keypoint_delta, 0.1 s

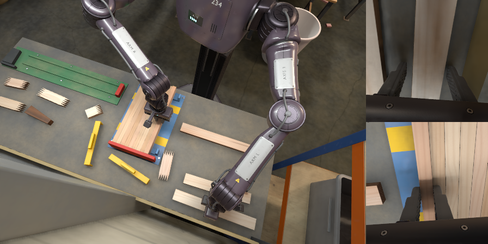R -51 856 360, 1 100 1, -94 1 33, 18. L 166 915 -6, -3 99 -11, -32 -12 -94, 59. Base. Camera 933, 6 92 38, 100 -6 0

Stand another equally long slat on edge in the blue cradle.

R499500500515499495486500505 L500500500513506537488496462 B500500500
